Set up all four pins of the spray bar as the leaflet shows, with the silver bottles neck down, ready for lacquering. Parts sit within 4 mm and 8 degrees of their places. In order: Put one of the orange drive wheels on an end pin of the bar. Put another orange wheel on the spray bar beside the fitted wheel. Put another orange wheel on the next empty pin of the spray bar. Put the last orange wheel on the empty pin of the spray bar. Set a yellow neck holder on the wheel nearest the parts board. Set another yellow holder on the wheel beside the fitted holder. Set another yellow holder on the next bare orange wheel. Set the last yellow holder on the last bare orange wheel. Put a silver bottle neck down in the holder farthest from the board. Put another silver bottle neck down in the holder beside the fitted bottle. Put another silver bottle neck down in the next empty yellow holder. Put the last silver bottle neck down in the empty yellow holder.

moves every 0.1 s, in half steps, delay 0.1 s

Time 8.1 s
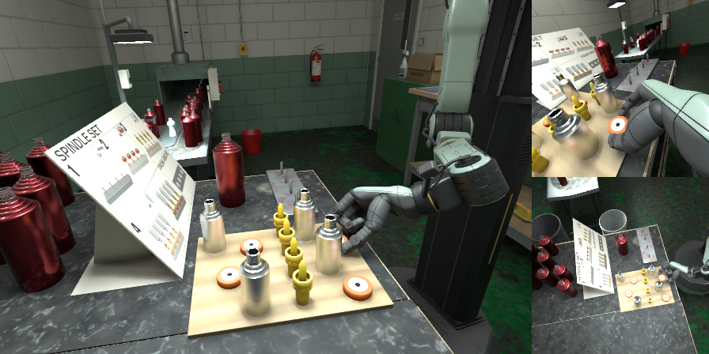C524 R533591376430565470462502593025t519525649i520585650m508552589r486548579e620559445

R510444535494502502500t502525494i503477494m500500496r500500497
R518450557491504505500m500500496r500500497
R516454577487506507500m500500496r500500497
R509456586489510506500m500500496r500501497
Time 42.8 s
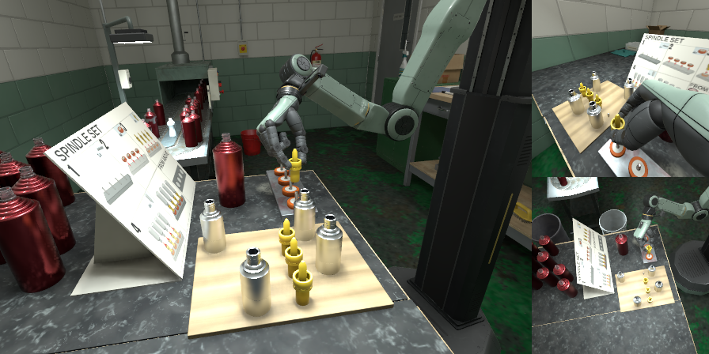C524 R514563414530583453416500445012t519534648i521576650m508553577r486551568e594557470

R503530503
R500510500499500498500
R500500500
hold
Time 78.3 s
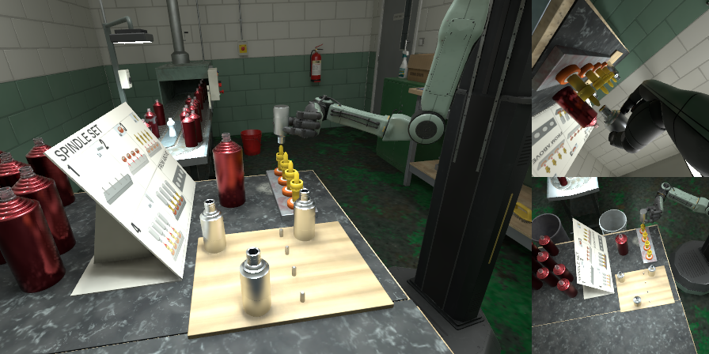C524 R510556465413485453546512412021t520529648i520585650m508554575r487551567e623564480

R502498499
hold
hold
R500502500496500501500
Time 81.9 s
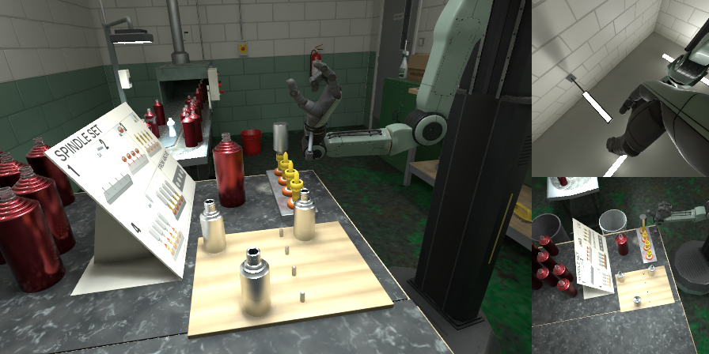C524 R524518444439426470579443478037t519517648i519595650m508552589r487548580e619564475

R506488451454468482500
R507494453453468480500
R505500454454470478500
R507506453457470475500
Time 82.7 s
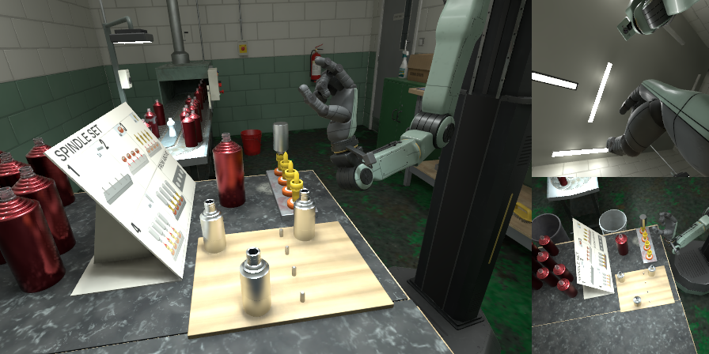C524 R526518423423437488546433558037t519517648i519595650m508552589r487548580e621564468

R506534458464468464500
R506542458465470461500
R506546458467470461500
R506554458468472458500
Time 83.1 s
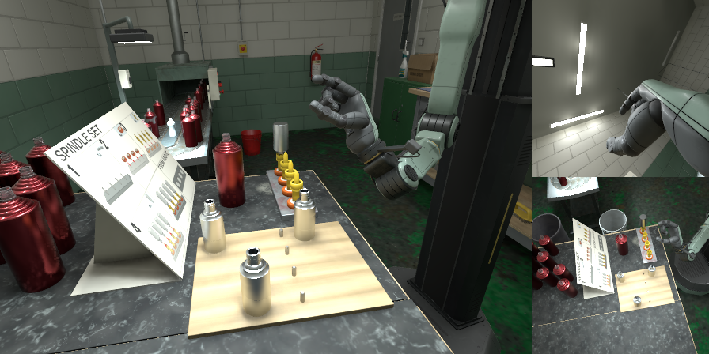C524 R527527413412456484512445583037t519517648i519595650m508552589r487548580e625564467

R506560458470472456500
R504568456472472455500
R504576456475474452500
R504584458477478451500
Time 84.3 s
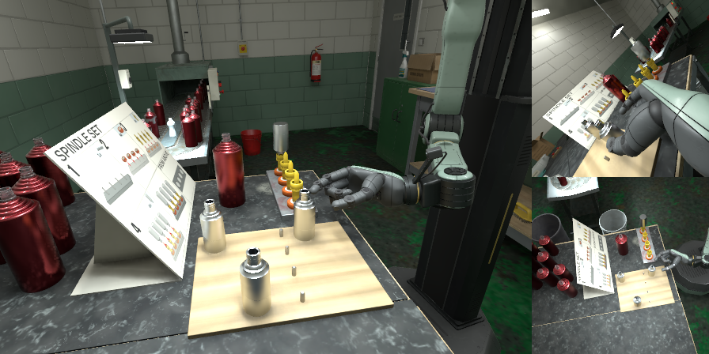C524 R530576391412513455454500589037t519517648i519595650m508552589r487548580e629564468

hold
R485508495
R473518488
R471520485
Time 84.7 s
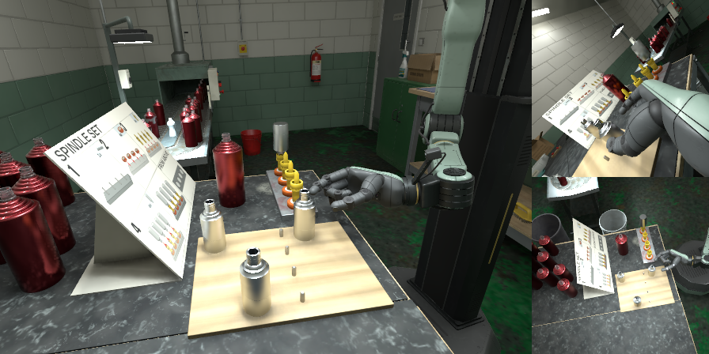C524 R529576391412514455454500589037t519517648i519595650m508552589r487548580e628564467

R474520486t500502500i500498500
R475518488t500505500i500495500
R475518490t500505500i500495500
R477516489t500504500i500495500
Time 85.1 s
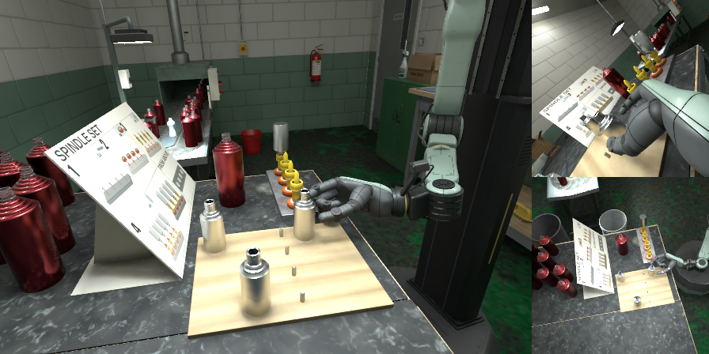C524 R522581388412513455454500589034t519519648i520593650m508552589r487548580e625563462

R482512491t500504500i500495500
R490506495i500495500
Rt500503500i500495500
Rt500504500i500495500
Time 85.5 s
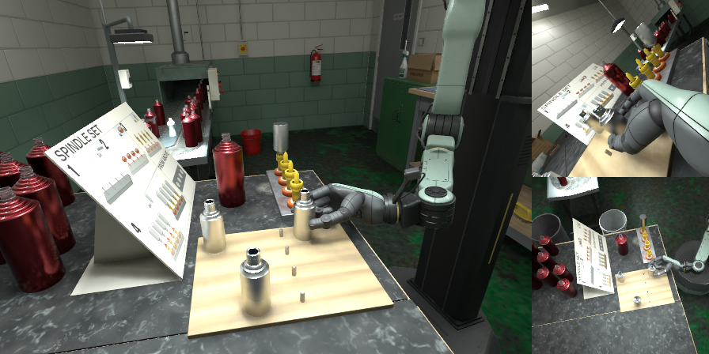C524 R518584386412513455454500589026t519524648i520587650m508552589r487548580e623563458

Ri500494500
R500496500t501505500i501494499
R501470502503498501500t501515497i502484496m500500497r500500497
R500440506505494507500t503525493i504475492m500500496r500500496
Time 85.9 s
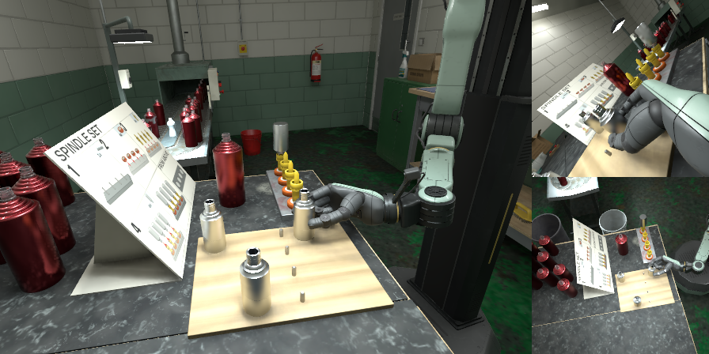C524 R518583386412514455454500589024t519525649i520584651m508552589r487548580e623563459

R498426518514488521500t503528492i504474491
R495426529525482534500t503529492i504472491m500500496r500500497
R494428538533480539500m500500496r500500497
R495428540540482541500m500500496r500500497
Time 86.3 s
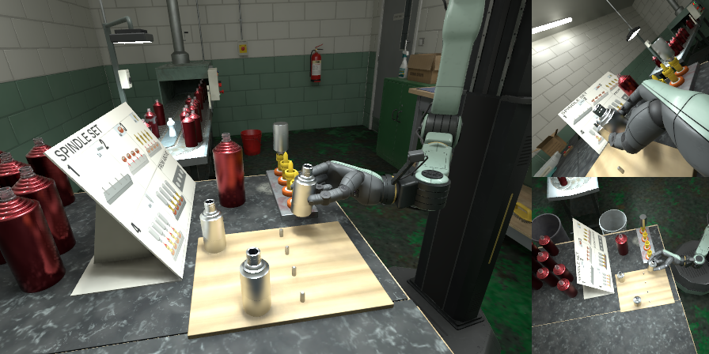C524 R518568389415507448448483584021t519527648i520582650m508552585r487549575e626564466

R497432539544484540500m500500496r500501497
R498436537547488537500m500500496r500501497
R498440537550492533500
R496444537551496531500m500501497r500501497
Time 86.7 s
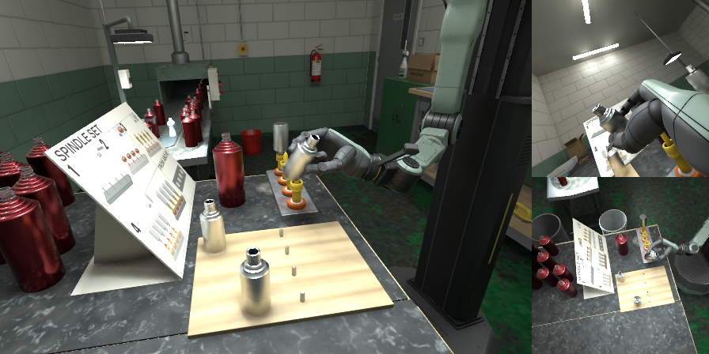C524 R517553397421502439449443565021t519527648i520582650m508552579r487549571e633564477

R497450535554500528500
R497454533555504525500
R499458532554506521500m500501499r500502498
R499462532555508519500
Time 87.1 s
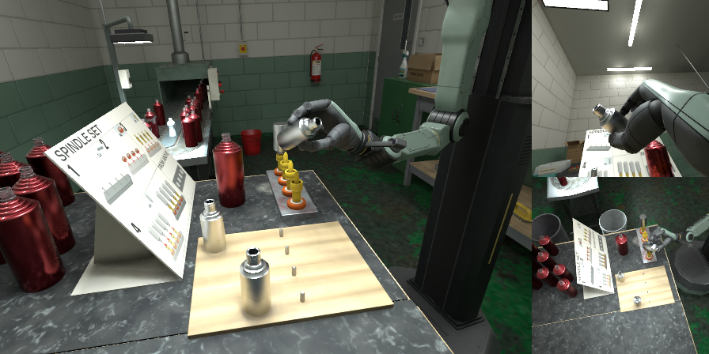C524 R516542405420510441464413533022t519527648i520582650m508553576r487550569e640564482

R498464530555512517500
R499470528553514513500
R500476525550514510500
R500480523547514507500
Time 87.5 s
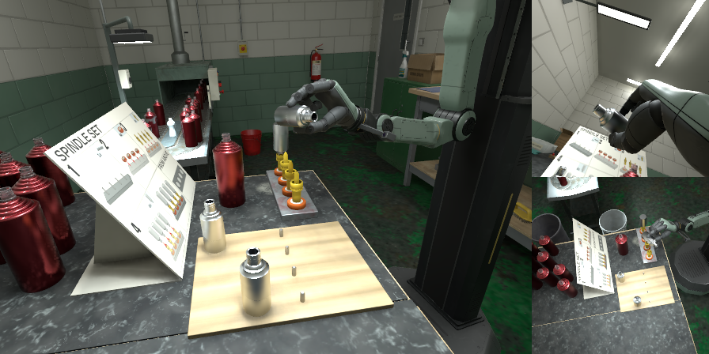C524 R515535412413523455477403495022t519527648i520582650m508554576r487552567e645563483

R499484522542514506500
R500490517535514505500
R499492515530514502500
R499492515530514502500
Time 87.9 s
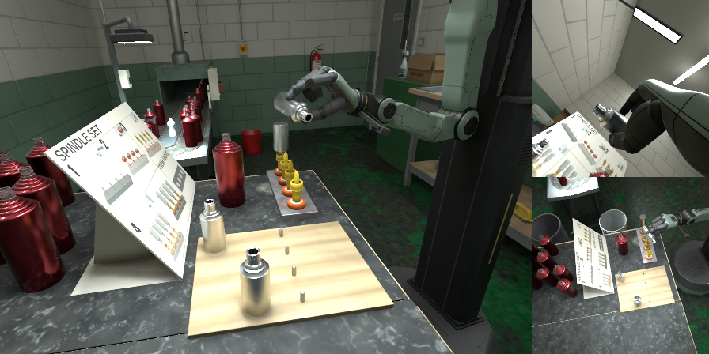C524 R515532418408530474479408466022t519527648i520582650m508554576r487552567e647563483

R498494520539518501500
R498498524547522501500
R497502527551526499500
R497506527550530497500
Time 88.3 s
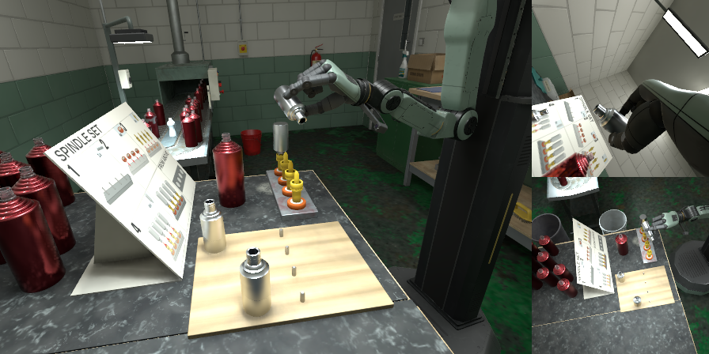C524 R514531423406534497474422444022t519527648i520582650m508554576r487552567e646563483

R495512527550534497500
R493518528549536495500
R493522528547536494500
R493528528547538494500
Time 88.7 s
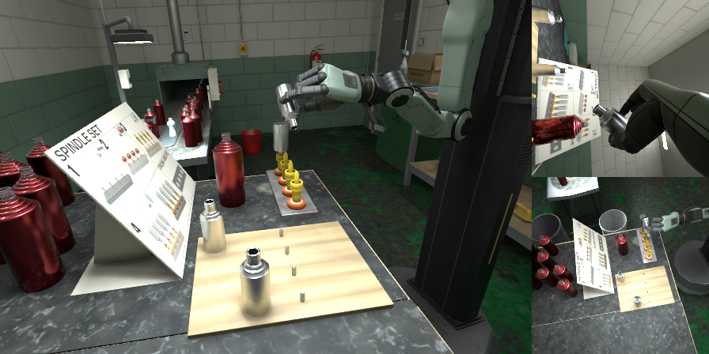C524 R513534431410530533456448427022t519527648i520582650m508554576r487552567e641564483

R494532525547540494500
R493536523545542495500
R491538524544542497500
R491540522544540497500
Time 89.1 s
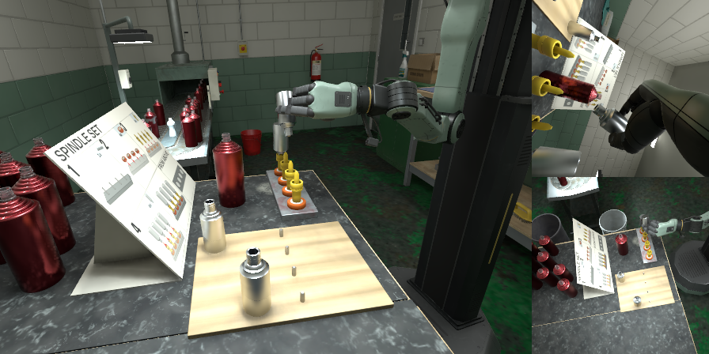C524 R512540439427515566432476431022t519527648i520582650m508554576r487552567e634564478

R492540520541538496500
R493536517537534496500
R496536512525524498500
R498538507514514497500
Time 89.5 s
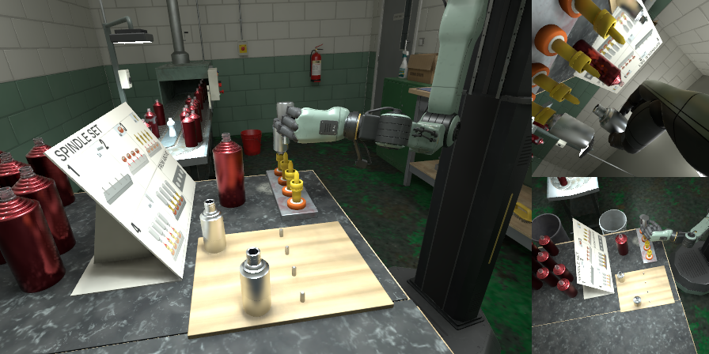C524 R511547444449491586414496449022t519527648i520582650m508554576r487552567e627564470

R499526503506506498500
hold
hold
hold
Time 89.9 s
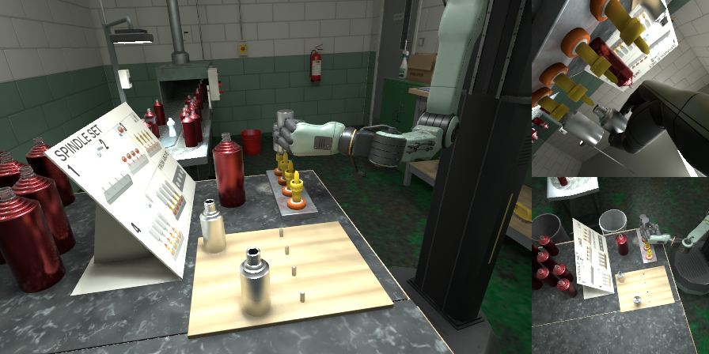C524 R511553445455486588411500454022t519527648i520582650m508554576r487552567e625564469

R498510501
R496522501
R498532501
R500540500t502522495i503480495
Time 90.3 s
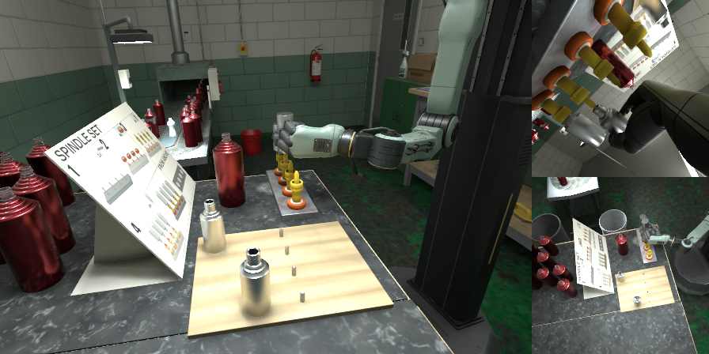C524 R511555445455486588411500454022t519527648i520582650m508554576r487552567e625564469

R500544500t501508499i501493499
R500538500t500499500i500500499
R500522500i500500499
Rt500499500i500501500
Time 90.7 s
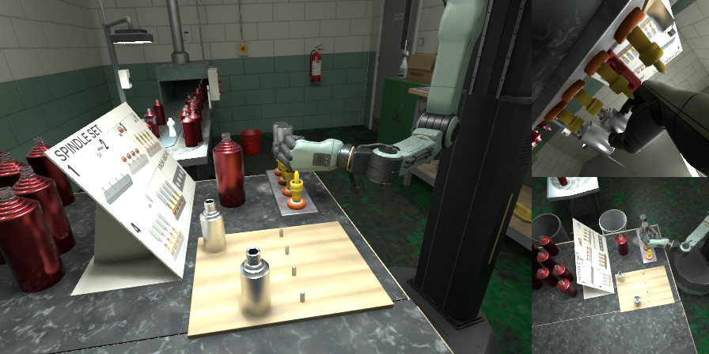C524 R511564445455486588411500454024t520526649i520584650m508554576r487552567e625564469

hold
Rt500498499i500502500
Rt500494500i500507500m500499504r500498504
Rt500495500m500499507r500498506
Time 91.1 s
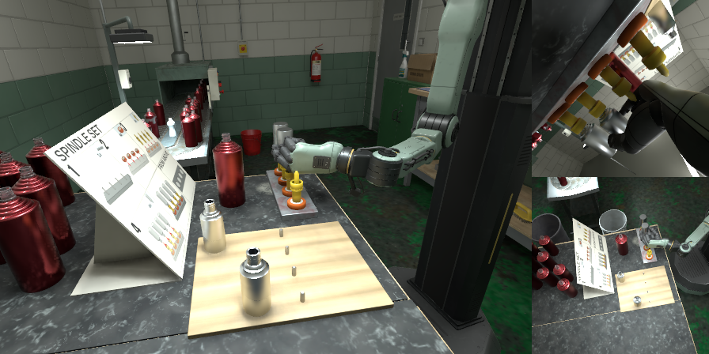C524 R511565445455486588411500454027t520524649i520585650m508554576r487552567e625564469

Rt500498500i500504500m500500507r500499506
R502498499m500500507r500499507
R508486487t500501500m500500506r500499506
R514468472m500499505r500498505
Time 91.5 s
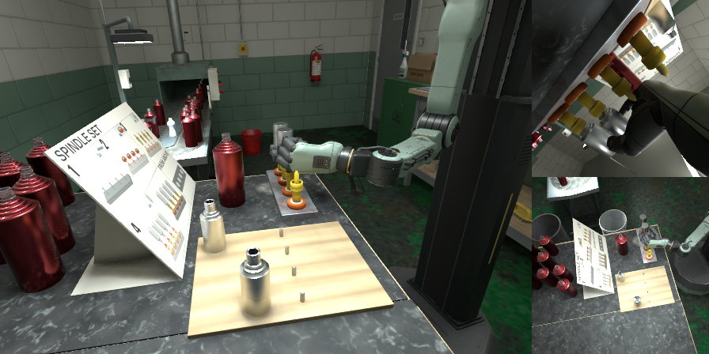C524 R511565445455486588411500454033t519520648i520591650m508553584r487550574e625564469

R517452458496498499500m500500503
R519442451489494498500t500498500i500502500m500500502
R513442451480486496500t500497500i500504500r500500501
R503446459469478496500t500497500
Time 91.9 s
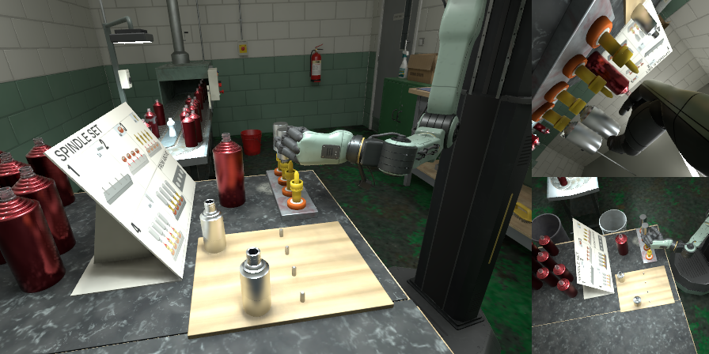C524 R515555437452490587412499452033t520520648i520592650m508553589r487548579e624564466

R494456470460472495500
R485464476455468492500
R479468478454466495500
R478468478454464497500
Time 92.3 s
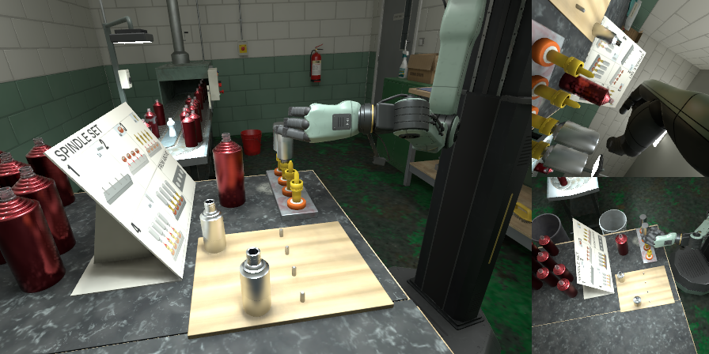C524 R513546428436517575423487437037t519518648i520595650m508553589r487548580e625564468

R477472476453464498500
R476474474453466498500
R474478475453468499500
R473482478453468499500
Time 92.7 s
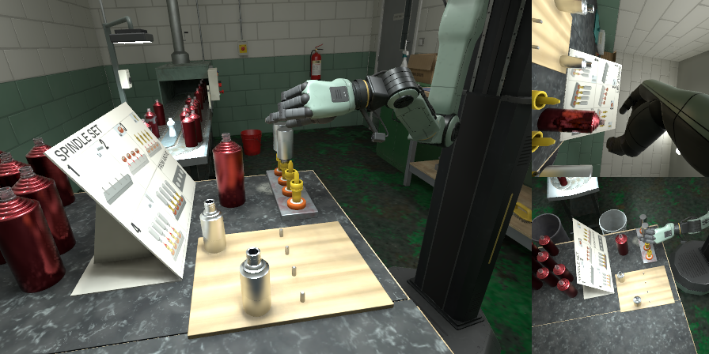C524 R507541421421541545441464428037t519518648i520595650m508553589r487548580e626564471

R473486478455470499500
R471490476453474499500
R471494476451476500500
R471498476451478498500
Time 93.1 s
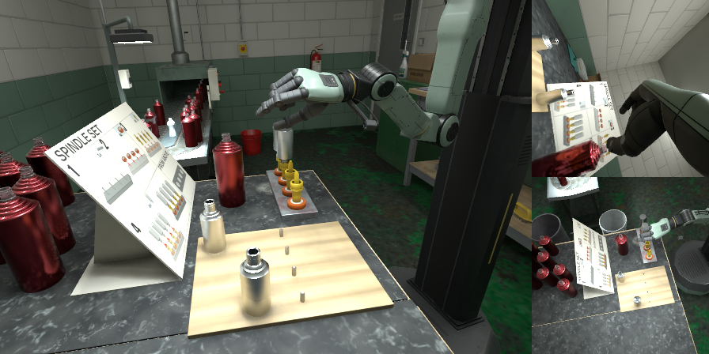C524 R501537414415552509456440434037t519518648i520595650m508553589r487548580e626564472

R471500476450480496500
R472502474449482494500
R472506476448484491500
R472508476448486491500
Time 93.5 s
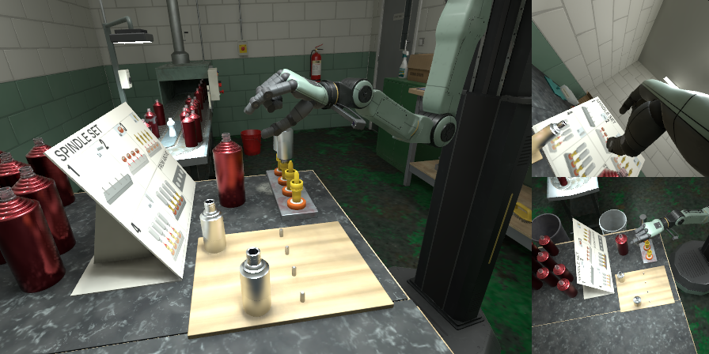C524 R495537407418552476462419455037t519518648i520595650m508553589r487548580e623564472

R474510475450488490500
R476512479453492487500
R478512480455494486500
R480512479457496487500
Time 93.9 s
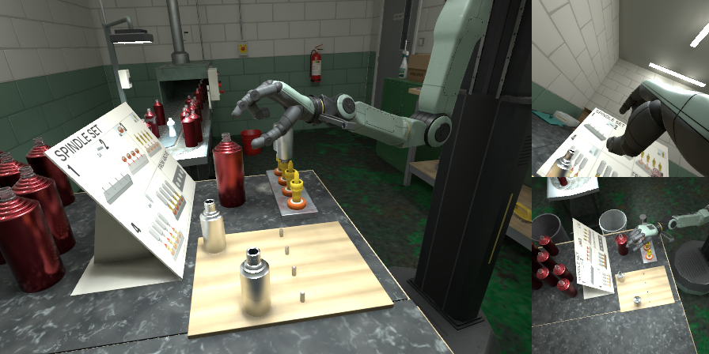C524 R489539401425544450457411485037t519518648i520595650m508553589r487548580e619564470

R480514479459498487500
R480516479461498484500
R483514483468500488500
R488512489478500491500
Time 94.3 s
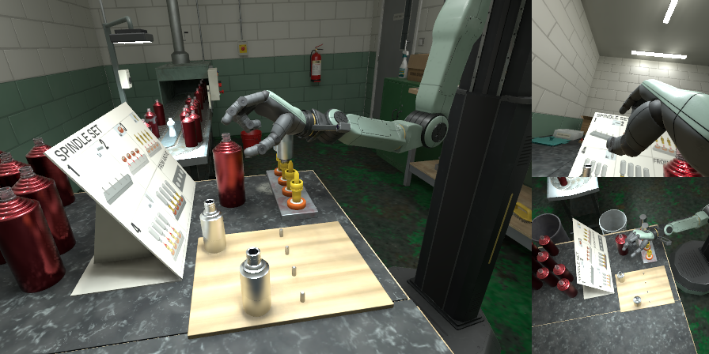C524 R485541395431534436447416512037t519518648i520595650m508553589r487548580e615563468

R493510492482500491500
R492508490484502491500
R490510491484502491500
R490510491484502491500
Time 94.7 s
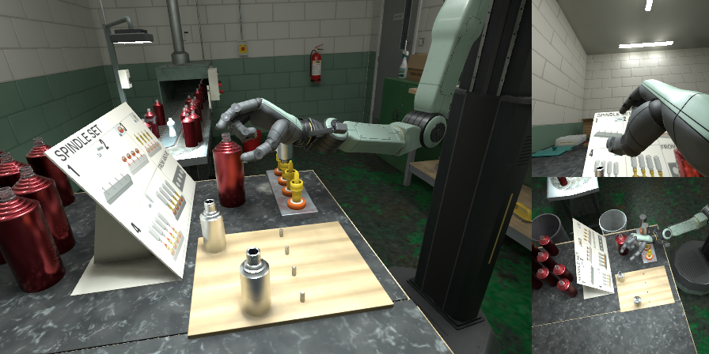C524 R483543393433528431442423525037t519518648i520595650m508553589r487548580e613562466

R487514486476504485500
R483520481467504478500
R479528476461506473500
R476532473458508470500
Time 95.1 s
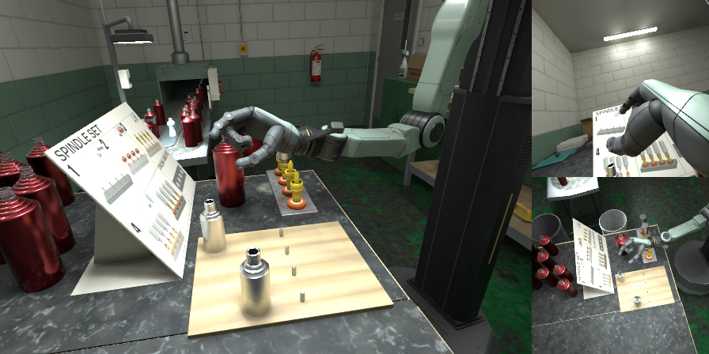C524 R480546389435522427434437540037t519518648i520595650m508553589r487548580e610561463

R474536469457510466500
R474538469457510462500
R477542470462510463500
R481550475469510466500
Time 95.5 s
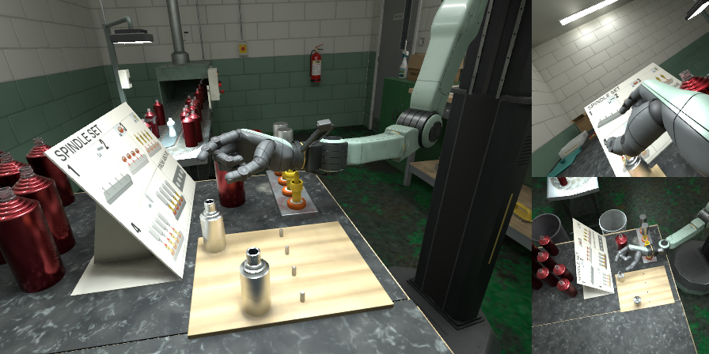C524 R474553383435514426425472561037t519518648i520595650m508553589r487548580e605559457

R487554481477508472500
R492552490488504483500
R497542497495502493500
R500522500
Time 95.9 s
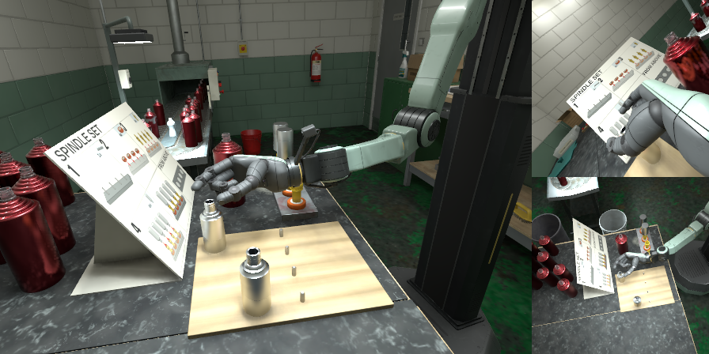C524 R471565378433514427426500567037t519518648i520595650m508553589r487548580e601557452

hold
hold
R500518500
R498536501
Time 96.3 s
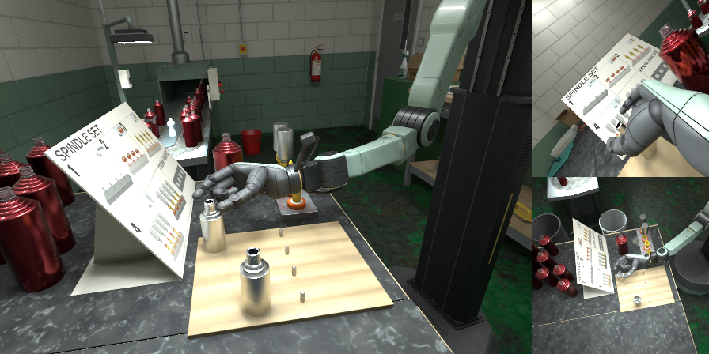C524 R471568378433514427426500568037t519518648i520595650m508553589r487548580e600556452

R497540499
R499536498t500503500i500499500
R502534499t500506500i500495500
R501532502
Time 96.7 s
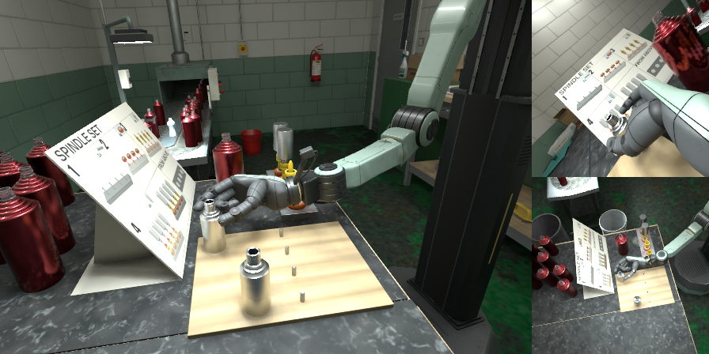C524 R471576378433514427426500568037t520518648i520595650m508553589r487548580e599556451

R500528500t500504500i500495500
R500524500t500503500i500496500
R500514500t500503500i500496500
Rt500503500i500496500
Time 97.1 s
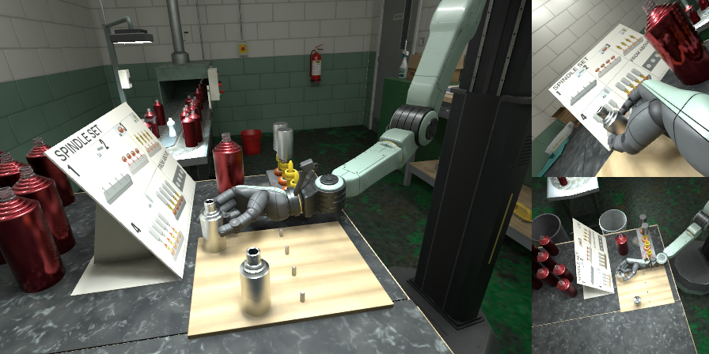C524 R471582378433514427426500568028t519524648i520589650m508553589r487548580e598555450

Rt500503500i500496500
Rt500504500i500496500
Rt500499500i499500500
Rt501509498i501491498m500500498r500500498
R500496500t502520495i503480495m500500496r500500496
R500474500t502527493i504474493
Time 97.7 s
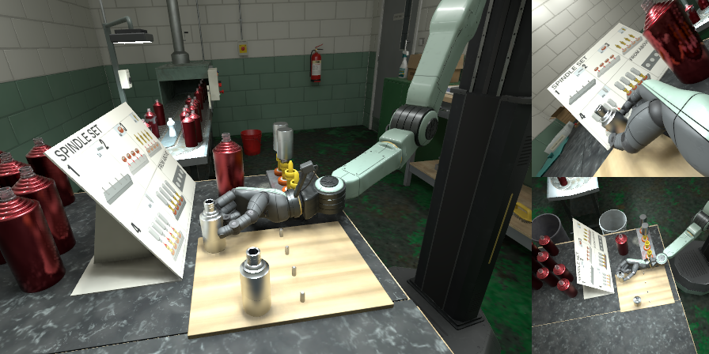C524 R471583378433514427426500568023t519527648i520585650m508553589r487548579e598555450

R500448500501500502500m500500496r500500496
R505422502506498506500t503527493i504474493m500500496r500500497
R508406506512494511500m500500496r500500497
R513404512519492519500i504474492m500500496r500501497
